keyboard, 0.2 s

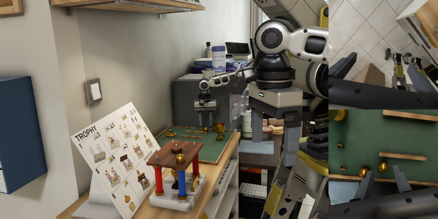R 187 479 1494, 0 100 0, -100 0 7, 41. L 196 230 542, 0 100 0, -18 0 98, 110. Base. Camera 535, -2 25 97, 100 6 0

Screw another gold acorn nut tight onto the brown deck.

R> f21
